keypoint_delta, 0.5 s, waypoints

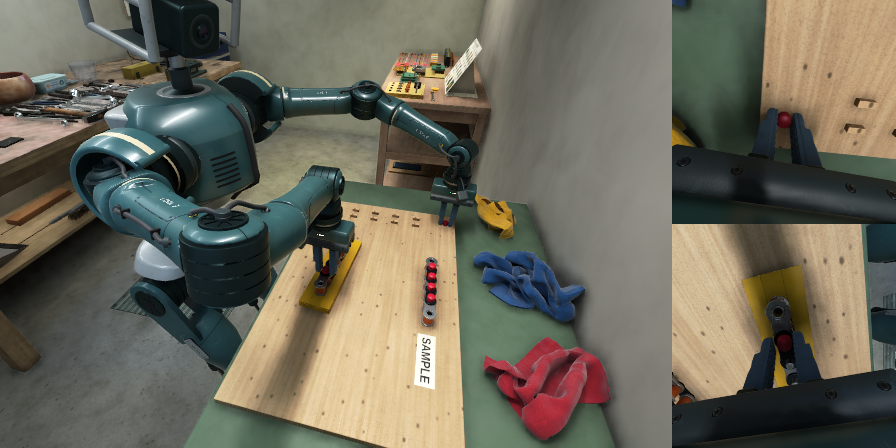R -17 517 544, 1 100 0, -94 1 34, 22. L 320 566 788, 0 100 0, -94 0 34, 16. Base. Camera 1444, 1 59 81, 100 -1 0

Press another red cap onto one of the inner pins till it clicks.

R500488500500500498500500498 L496488497515499495484499506 B500500500
